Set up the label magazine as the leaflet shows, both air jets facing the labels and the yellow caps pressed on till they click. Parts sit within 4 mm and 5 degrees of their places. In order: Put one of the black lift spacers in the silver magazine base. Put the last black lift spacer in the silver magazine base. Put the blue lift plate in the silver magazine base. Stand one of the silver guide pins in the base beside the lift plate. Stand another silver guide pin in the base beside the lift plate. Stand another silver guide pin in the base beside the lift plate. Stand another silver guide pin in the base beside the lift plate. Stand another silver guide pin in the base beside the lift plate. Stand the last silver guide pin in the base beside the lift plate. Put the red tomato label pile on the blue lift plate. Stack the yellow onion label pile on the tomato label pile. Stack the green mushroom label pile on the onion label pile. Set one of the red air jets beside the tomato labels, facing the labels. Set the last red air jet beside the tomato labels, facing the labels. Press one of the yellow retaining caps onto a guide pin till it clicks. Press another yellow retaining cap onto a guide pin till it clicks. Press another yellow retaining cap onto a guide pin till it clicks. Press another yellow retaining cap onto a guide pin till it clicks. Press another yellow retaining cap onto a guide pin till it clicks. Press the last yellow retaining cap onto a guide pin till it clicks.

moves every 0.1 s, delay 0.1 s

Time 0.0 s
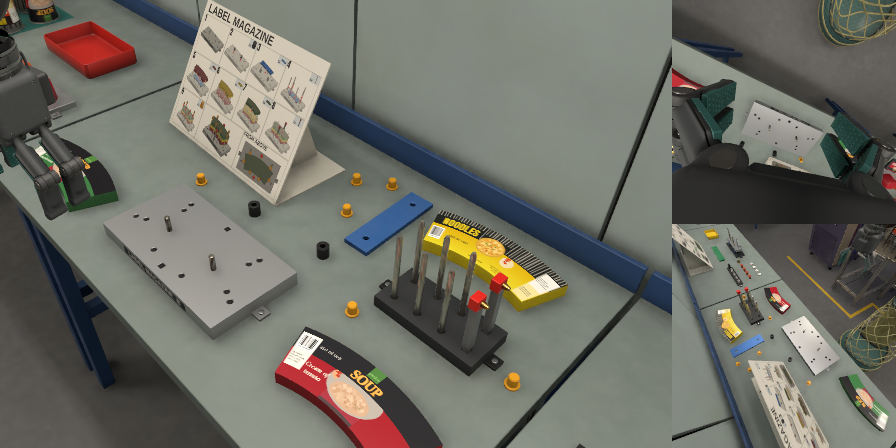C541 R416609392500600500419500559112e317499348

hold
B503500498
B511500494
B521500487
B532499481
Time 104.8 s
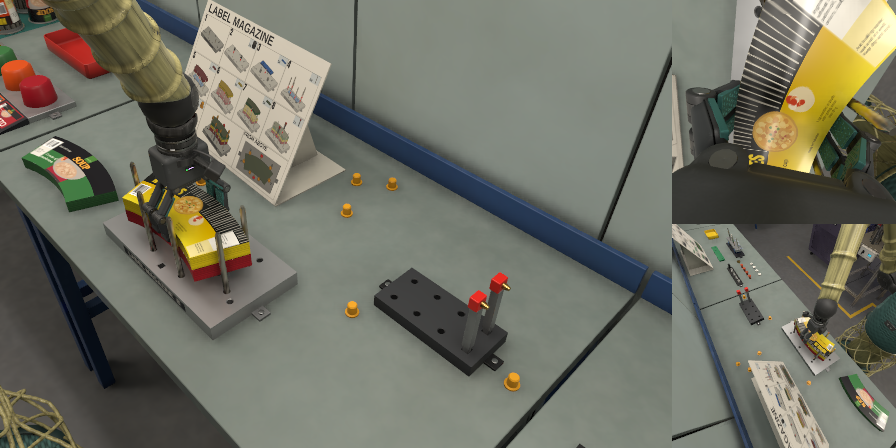C541 R441671453500600500427500432098e428523376

Re525520477
Re525522477
R500499500500499500514e520519481
Re510511489
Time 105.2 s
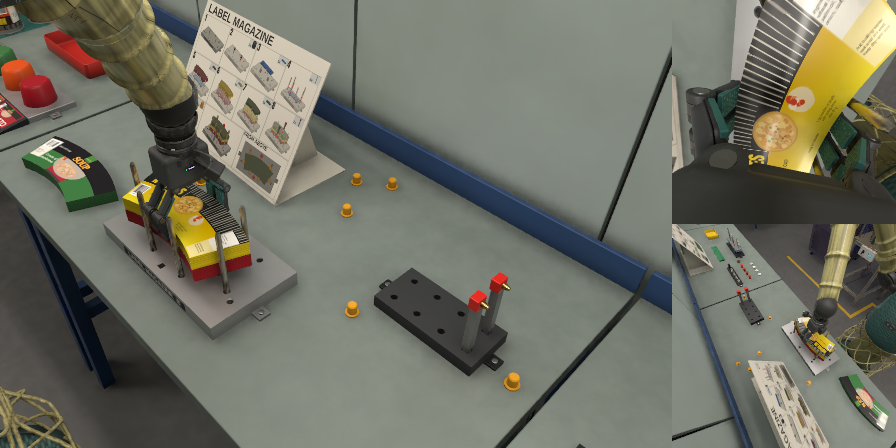C541 R441671453500600500427500432099e441533365

R499497501500500500500
R499497501
R499493500
R500484500
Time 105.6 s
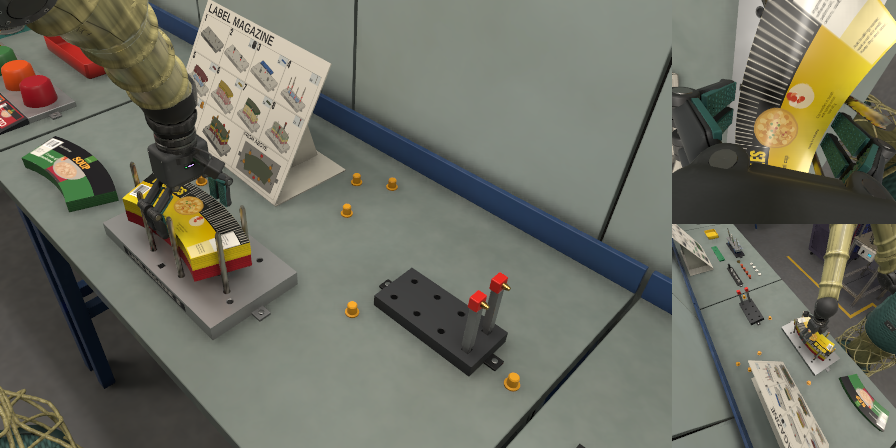C541 R441670453500600500427500432112e441533364

R498472502
R493462505e489489484
R486462511e488488491
R478468518e486487505
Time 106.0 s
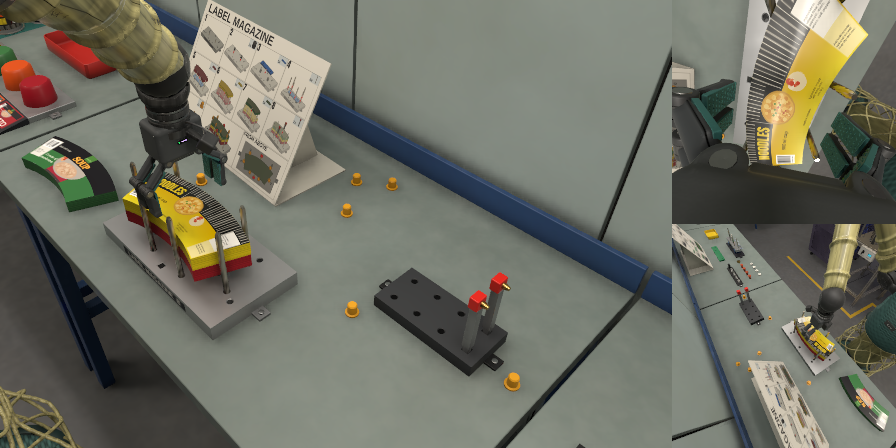C541 R439657455500600500427500432112e437530358

R469480525e486487520
R463492531e487489533
R460501533e488491541
R458505534e487493544
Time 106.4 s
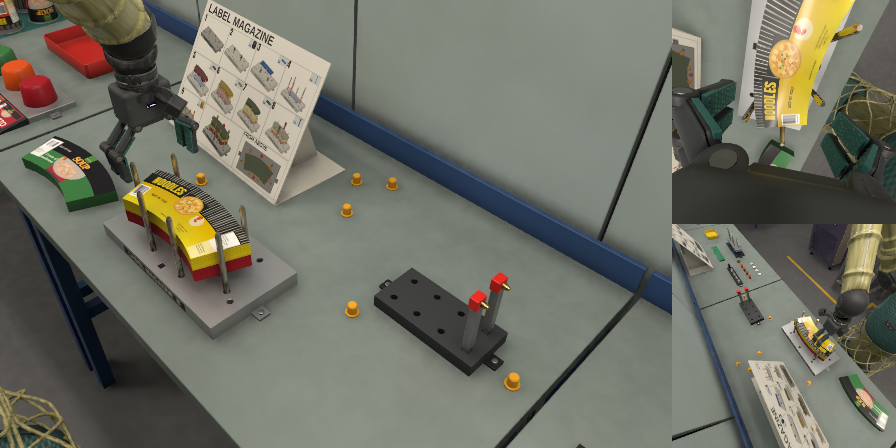C541 R423650468501600500427500432112e430523371

R457507534e485495545
R457509534e484497546
R458511534e484499546
R459515534e483502548
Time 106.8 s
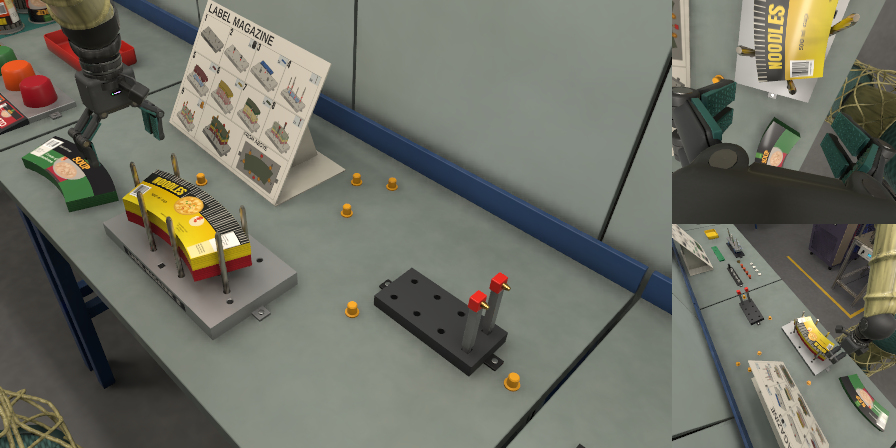C541 R407653481501600499427500432112e424521386

R460519533501501501500e482505549
R459520533e481506548
R459519533e480508547
R459519533e478510547
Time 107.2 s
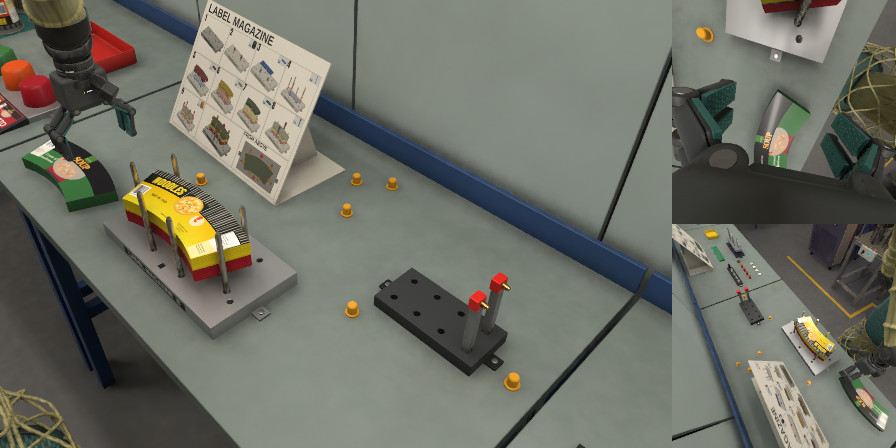C541 R390661495500600499426500433112e416523407

R461518532e478510543
R464517529e478511539
R471514523e482510531
R481509516e488507520
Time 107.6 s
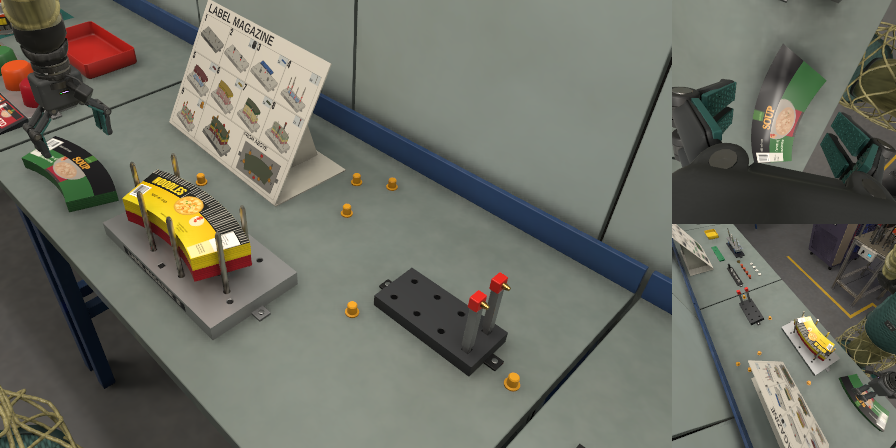C541 R372669509500600499426500433112e403528430

R490505509e494504511
Re498502504
R499500500500500500500
hold
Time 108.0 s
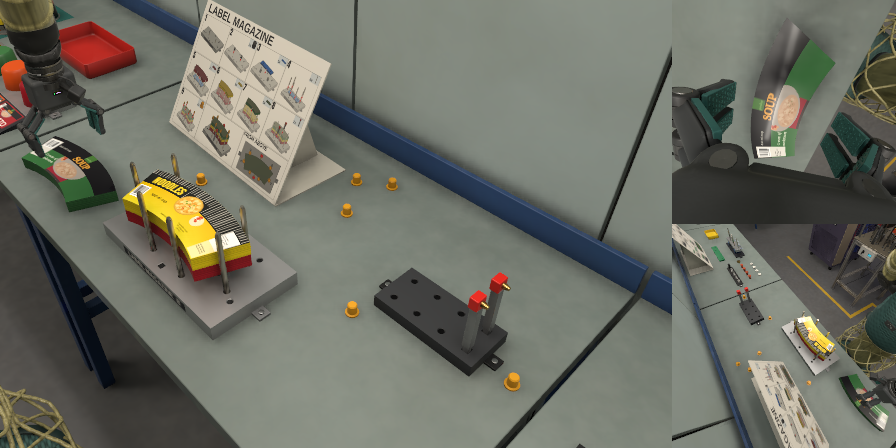C541 R370670512500600500426500433112e402529432

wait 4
R500500500
hold
R501500500
hold
hold
R498506502
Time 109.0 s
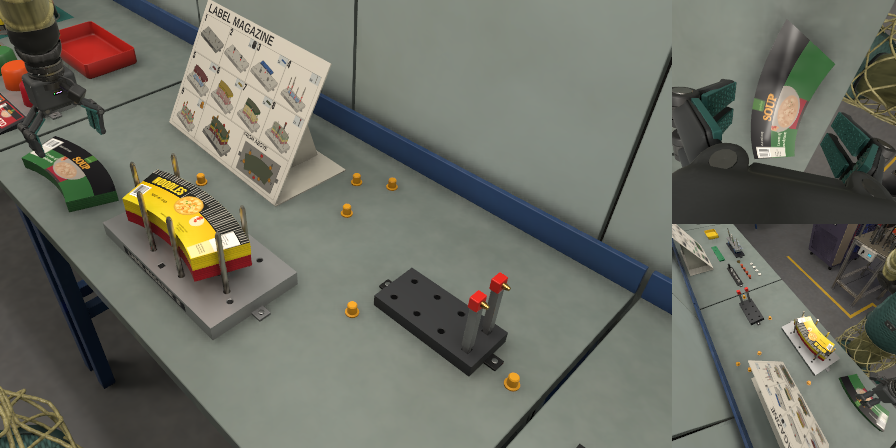C541 R370670512500600500426500433112e402529432

R495514505
R492523509500499500500
R491529512
R493530510e494518524
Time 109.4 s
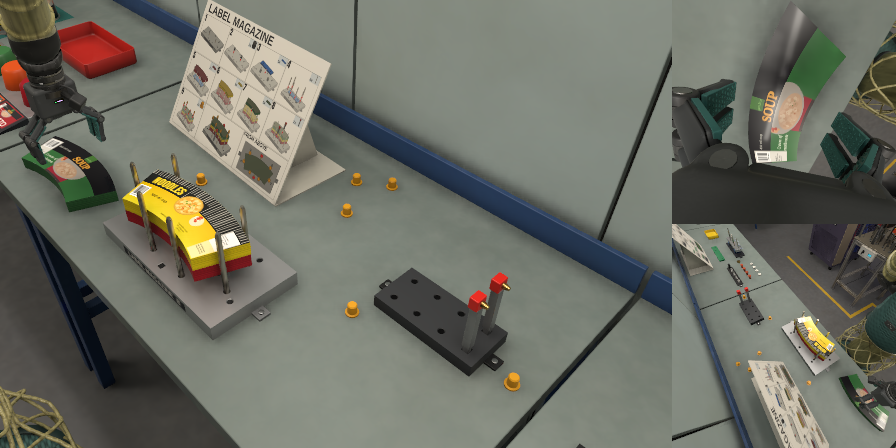C541 R367677514500600500427500432112e400532437

R494528507e496517520
R497525503e503517516
R499523501e510518512
R500518501e508514509
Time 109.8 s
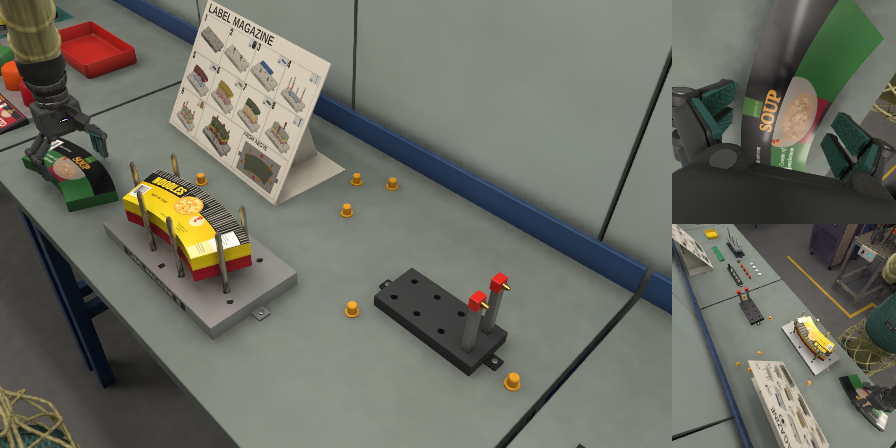C541 R365689517500600499427500432112e399540447

R500512500
hold
R499501499
hold
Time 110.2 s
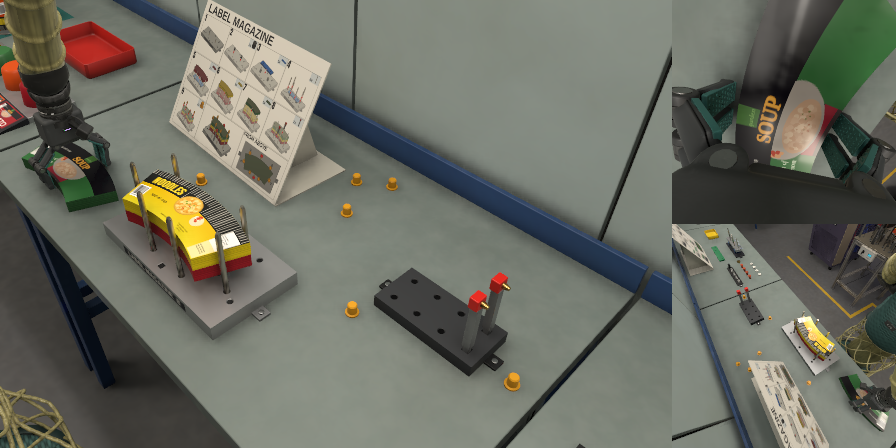C541 R365694517500600500427500432112e401544450

hold
R500500500500500500472
hold
hold
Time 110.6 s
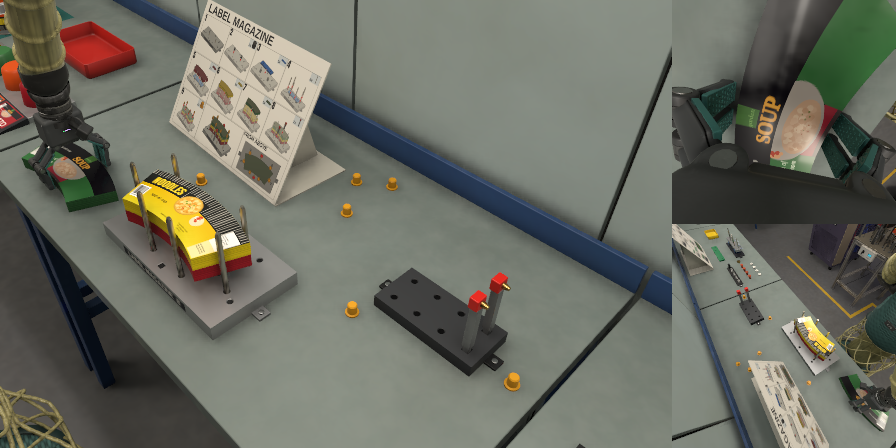C541 R365694517500600500427500432101e401544450

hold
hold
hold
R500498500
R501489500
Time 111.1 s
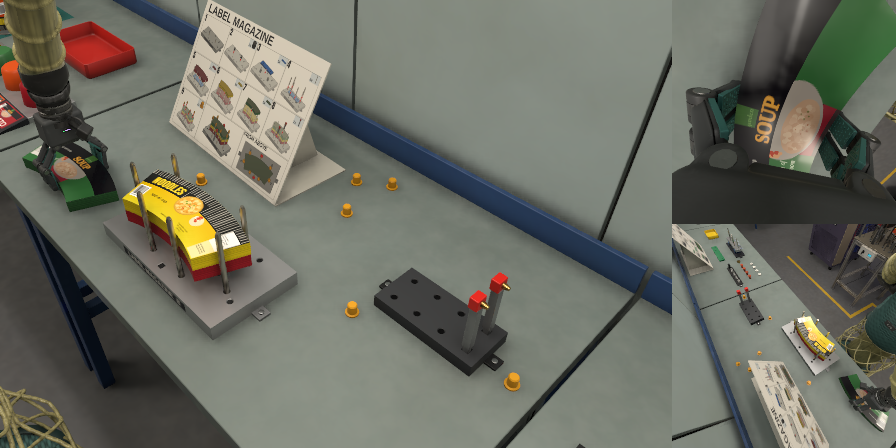C541 R366694517500600500427500432098e401544449

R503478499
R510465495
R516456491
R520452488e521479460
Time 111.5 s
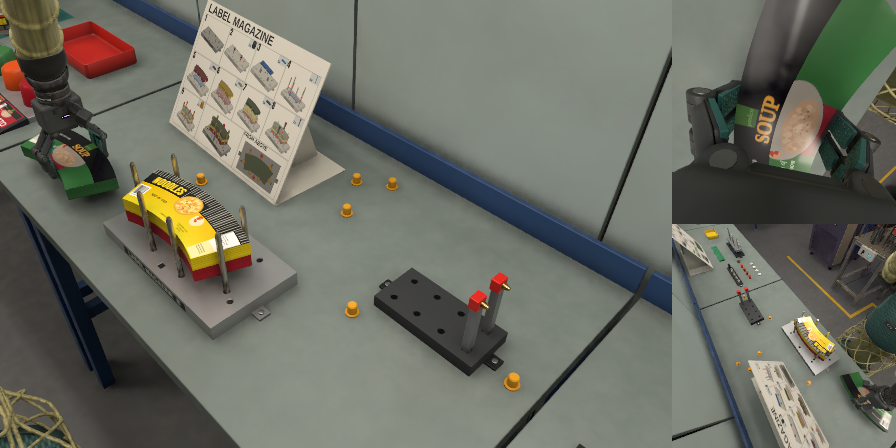C541 R368683516500600500427500432098e403539444

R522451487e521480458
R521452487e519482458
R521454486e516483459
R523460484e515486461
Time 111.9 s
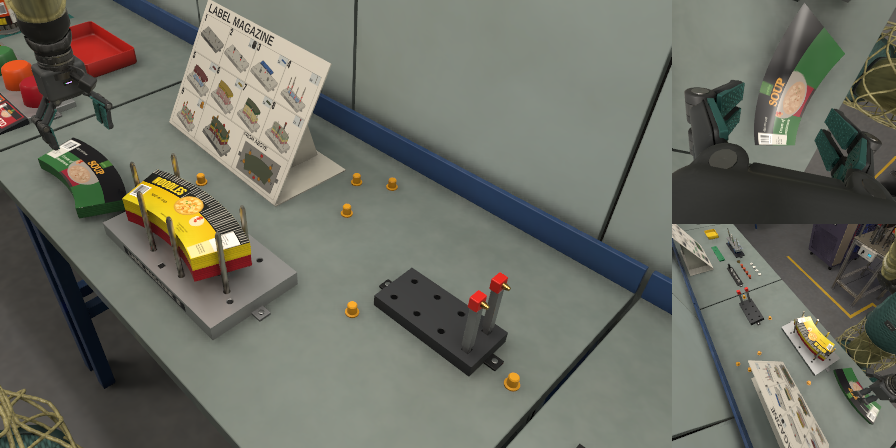C541 R377662510500600501427500432099e411530426

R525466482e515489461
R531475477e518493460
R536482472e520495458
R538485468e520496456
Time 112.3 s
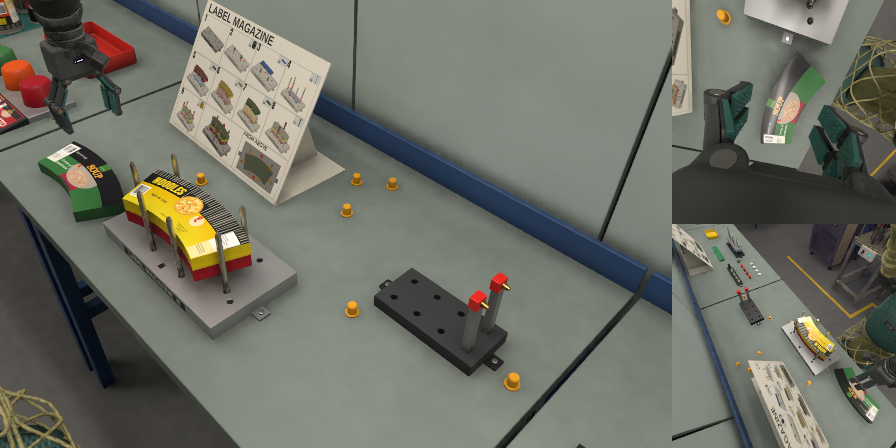C541 R390649501500600500427500432084e418525408

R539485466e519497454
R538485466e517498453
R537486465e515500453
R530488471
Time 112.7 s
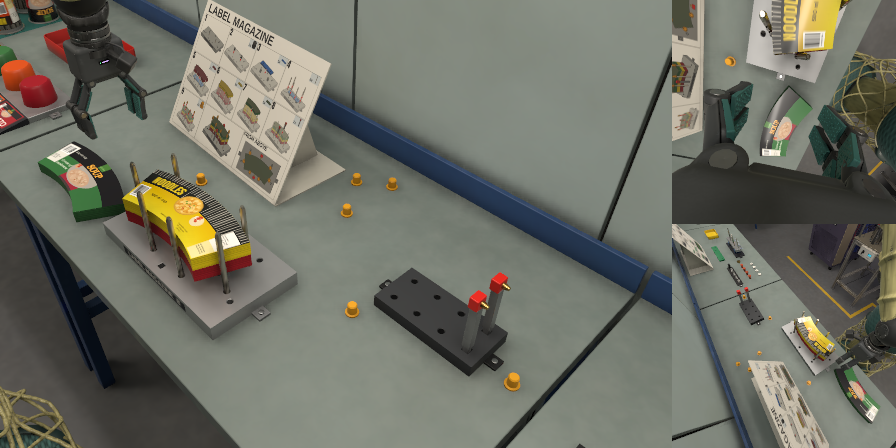C541 R408642484500600500427500432084e428524383

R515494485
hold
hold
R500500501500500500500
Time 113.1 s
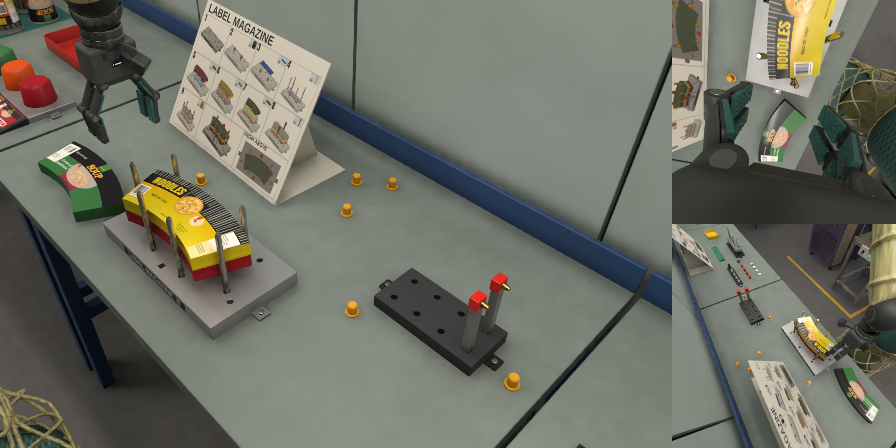C541 R412640481500600500427500432084e429524378

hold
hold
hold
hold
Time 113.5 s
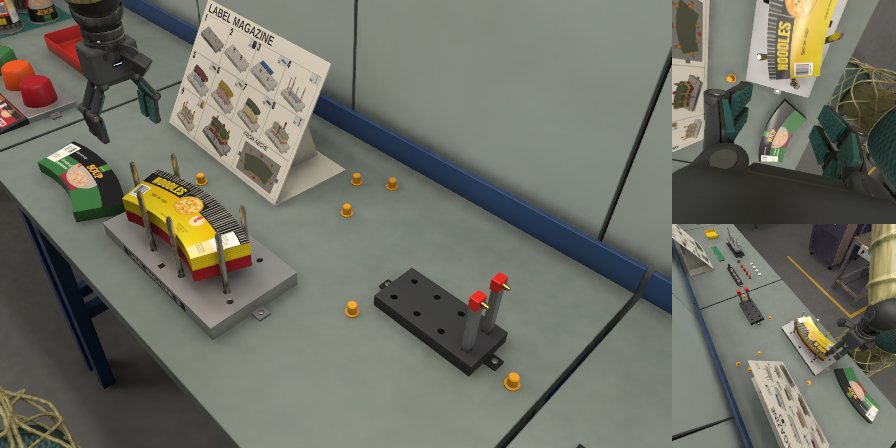C541 R412640480500600500427500432084e430524377

R492506504
R485513510500501500528
R476521517500502500500
R468526523500503500500
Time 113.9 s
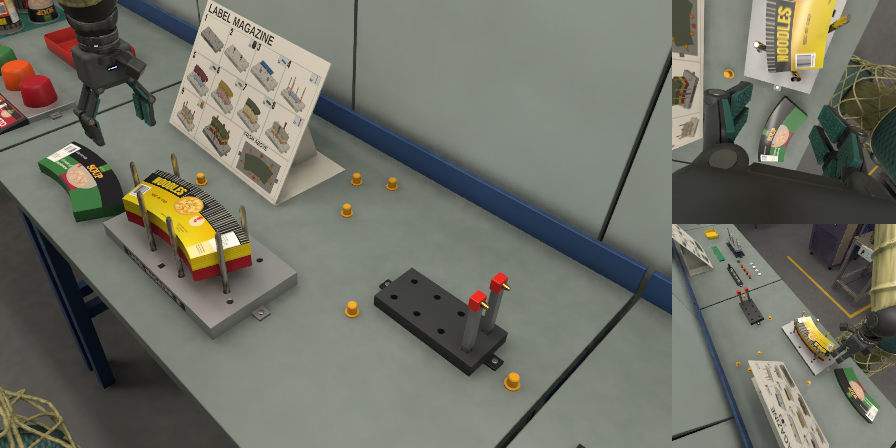C541 R408644483500600500426500433088e428524382

R465530524500503500500e485502548
R465530524500503500500e484505549
R465530524500503500500e481506548
R465530524500503500500e479508548
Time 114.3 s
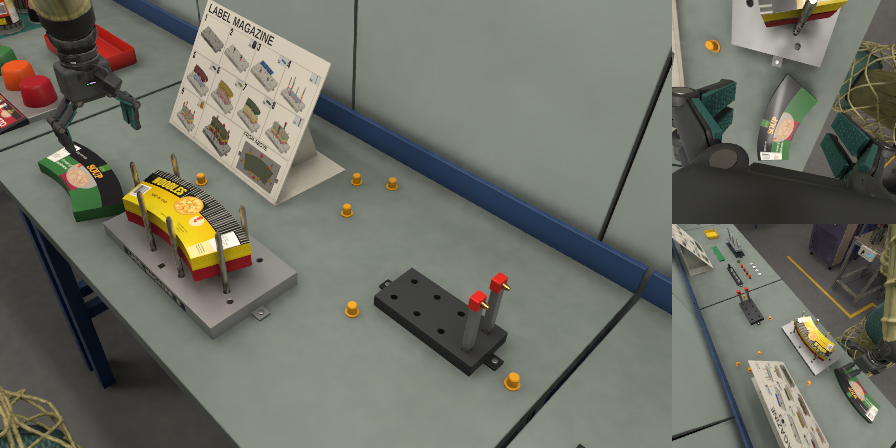C541 R391658495500600499423500437112e419525407

R467528522501503500500e480508543
R471524520501502500500e481508537
R480517514501501500500e487507526
R488510508501501500500
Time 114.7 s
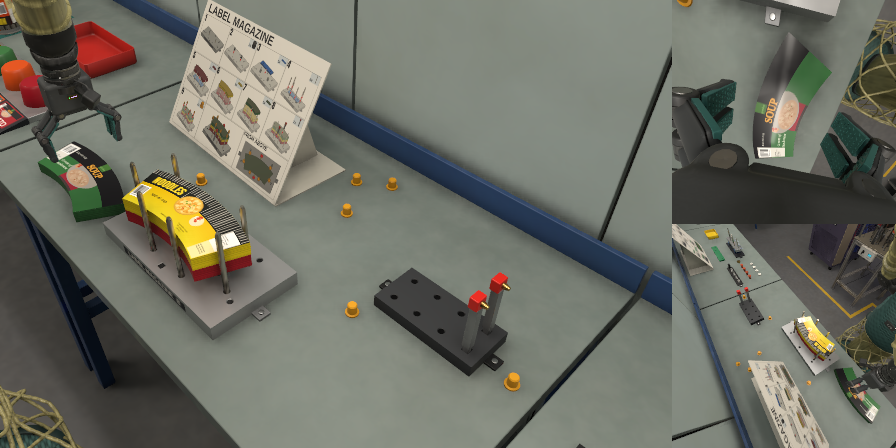C541 R380668503500600499421500439112e413528421

R495504503
R499501500
hold
hold
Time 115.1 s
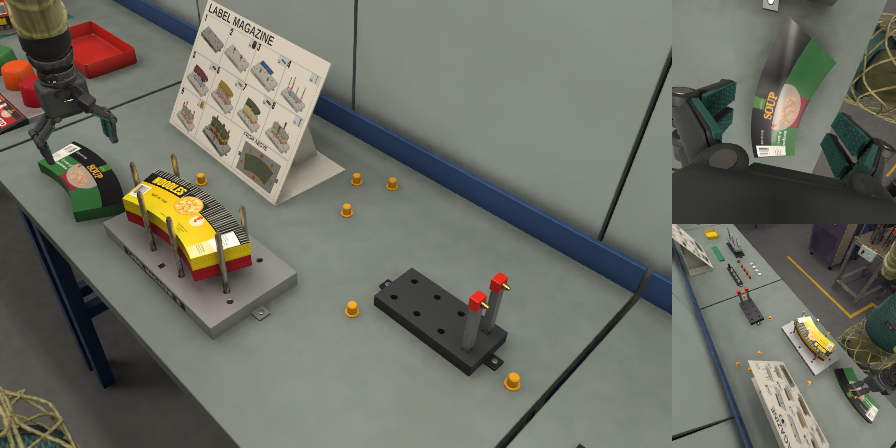C541 R378670505500600500420500440112e410529425

hold
R498506502
R496513505
R494522509
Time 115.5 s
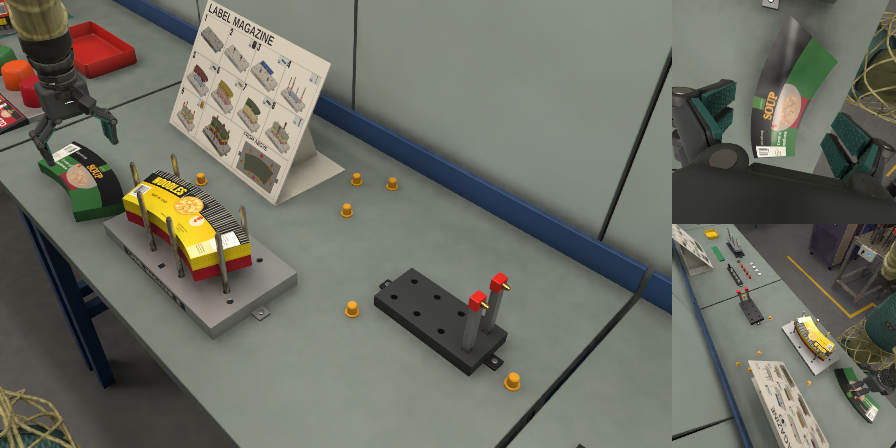C541 R377672505500600500420500440112e410529426

R493529511
R493531510
R495529507
R497526503
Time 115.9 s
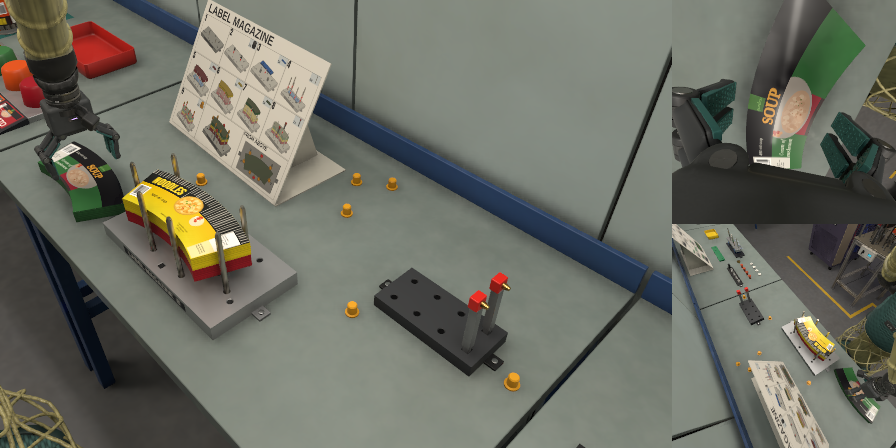C541 R375684509500600500420500440112e407535436

R499523501
R500517500500500500500e501510510
R500511500
hold
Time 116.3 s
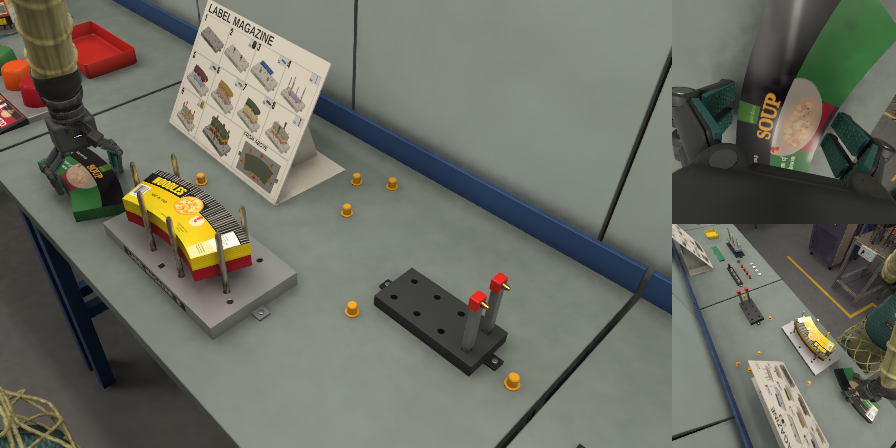C541 R374693510500600500420500440112e406541444

R500501500
hold
hold
R500500500500500500472
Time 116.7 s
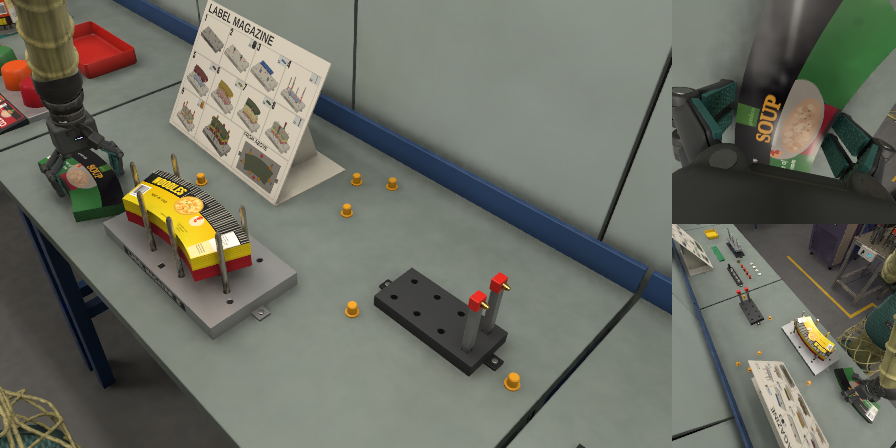C541 R374694510500600500420500439112e405541444

hold
hold
hold
R500498499
R500489497
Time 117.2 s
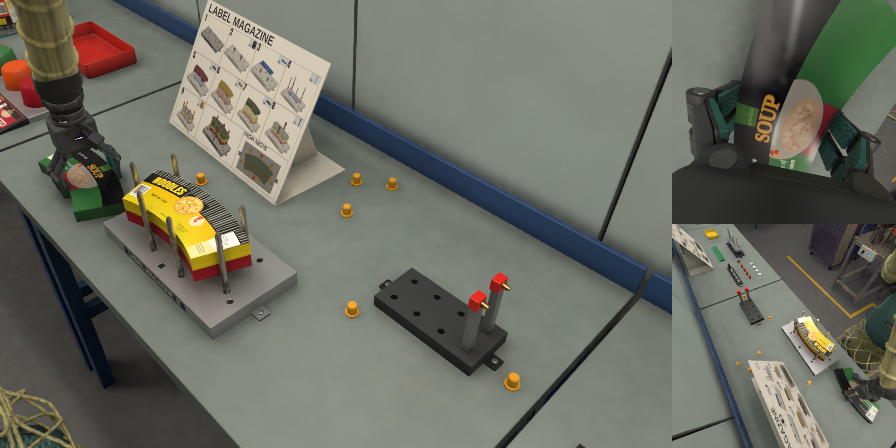C541 R374694510500600500420500439098e405541444

R500478494
R500468485500499500500
R499462475
R502459469500499500500
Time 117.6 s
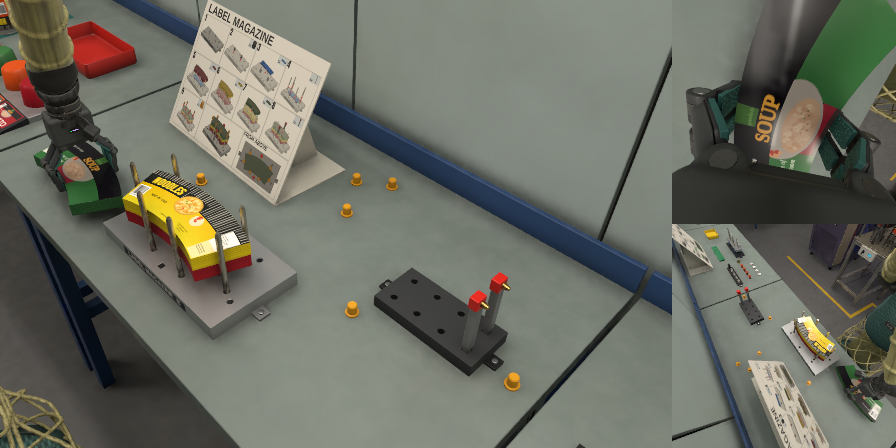C541 R374686507500600500421500439098e406536437

R504458465
R507458465499499501500e515477448
R511459465e518482446
R516464467499499500500e518486446
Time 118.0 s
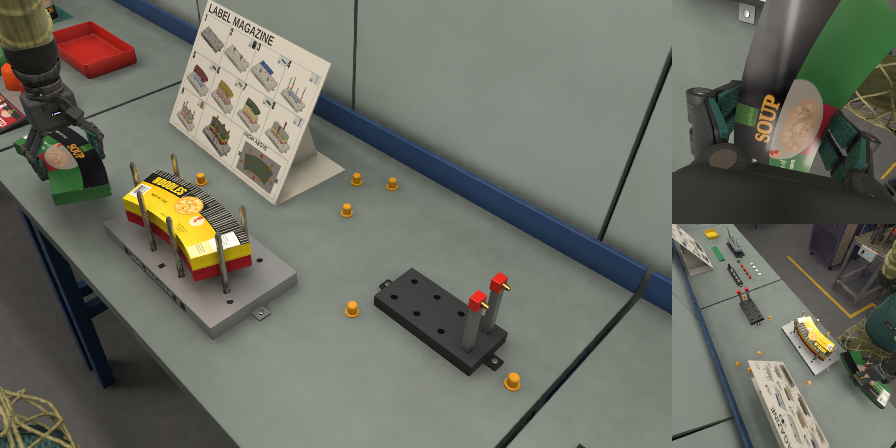C541 R376666491500600500422500438098e411521411

R521468467500499500500
R526471470499499500500
R531473473499499500500
R536479477499499500500
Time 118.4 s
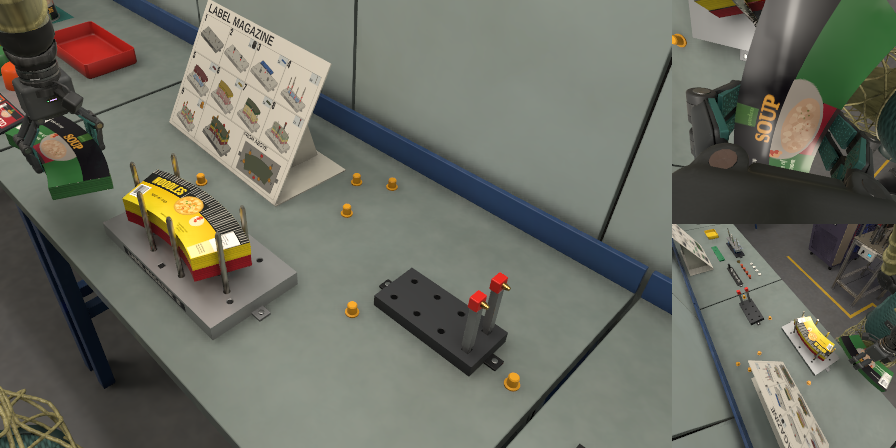C541 R385654478500600500423500437098e416518394

R539486480500499500500
R544490483500498500500e522511463
R549491485e524513463
R552491485499499500500e522514465
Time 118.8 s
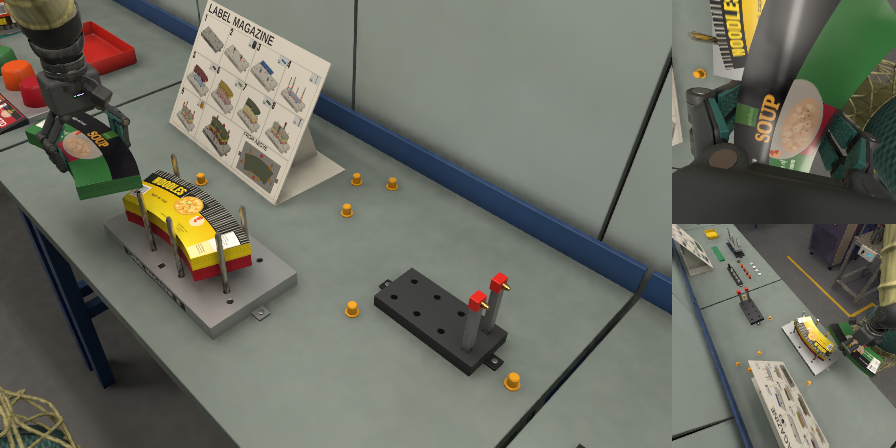C541 R404647468500600500425500434098e428522370

R552491485499499499500e518514467
R551491485500498499500e516514467
R550491483e514513467
R544493482500499499500e511512470
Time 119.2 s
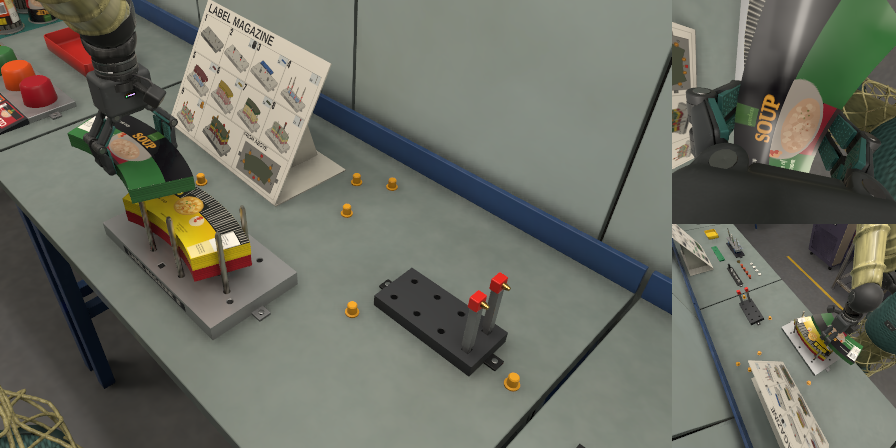C541 R423644462500600500426500433098e434527359

R536498482
R525507486
R515516491499499500500
R507518496
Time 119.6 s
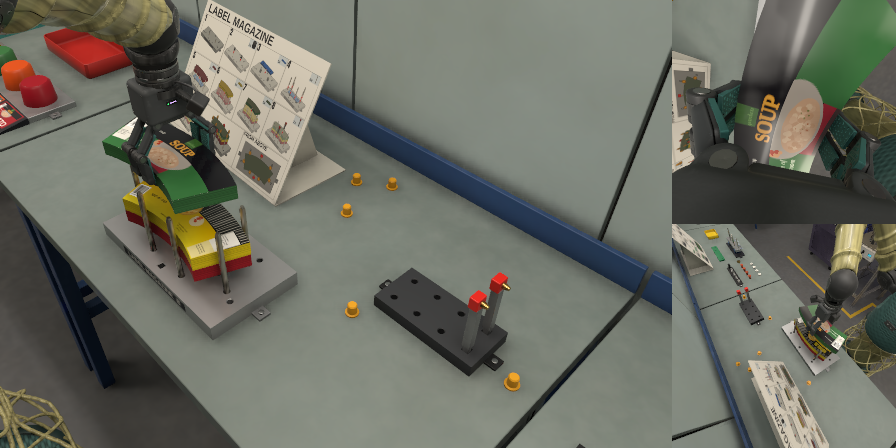C541 R439644455500600501427500432098e439532348

R502514500500500500500
R499506500
hold
hold
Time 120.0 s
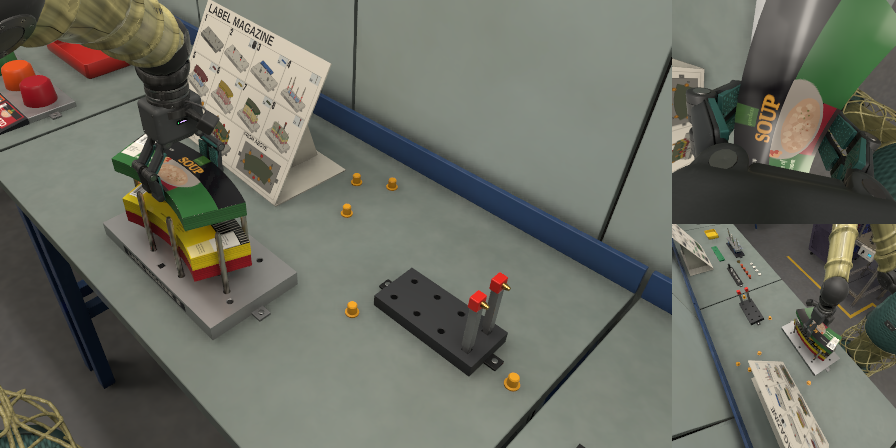C541 R441651454500600500427500431098e441534350

R500499500
hold
hold
R499499501
hold
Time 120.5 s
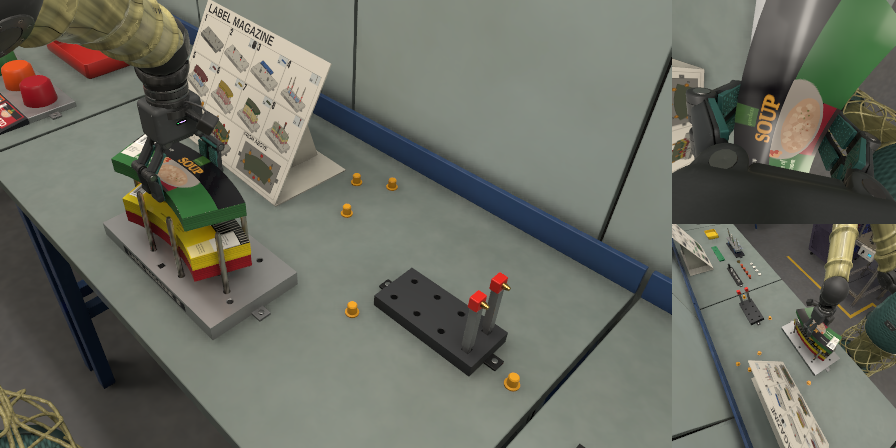C541 R441651454500600500427500431098e441534350

hold
hold
R499502500
R499507500
R499509500
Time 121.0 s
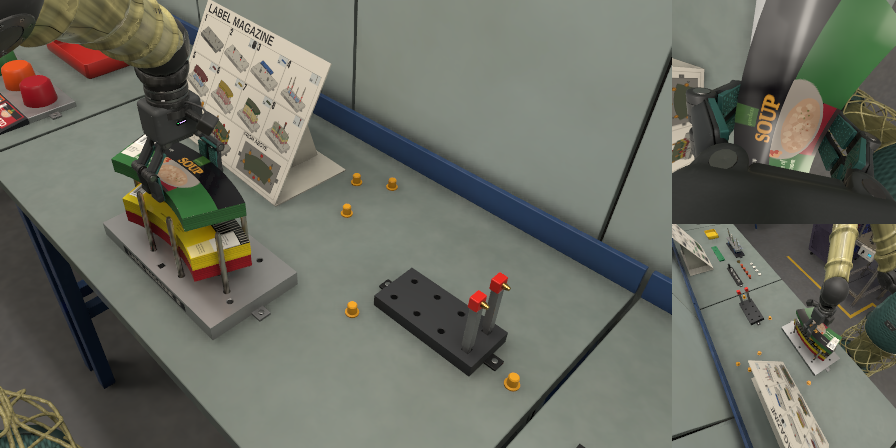C541 R441651454500600500427500431098e441534350

R499508500
R499510500
R499513500e506506505
R500517500e507507507
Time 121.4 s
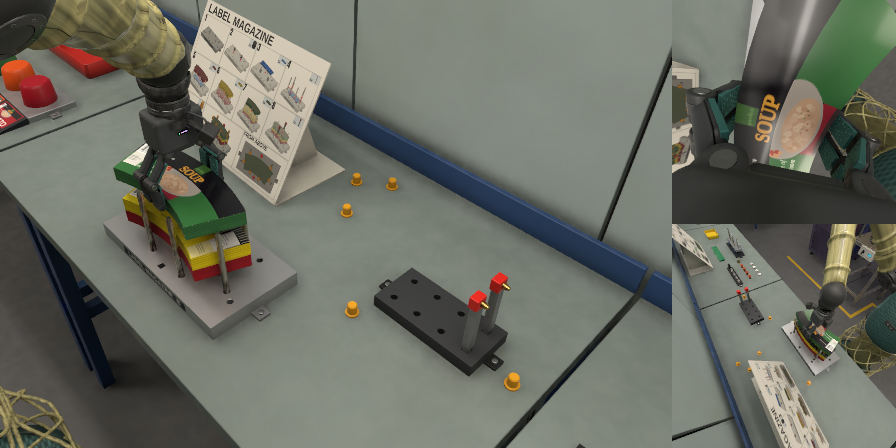C541 R441657454500600500427500431098e443535353

R500519499e506506508
R499514500e504504507
R499507500e502503504
hold
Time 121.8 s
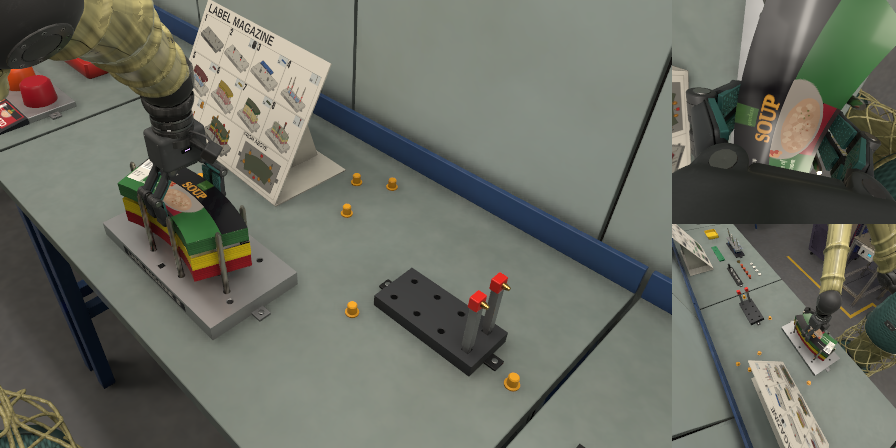C541 R441664454500600500427500431098e445537356

R500499500
hold
hold
R499499500500500500514
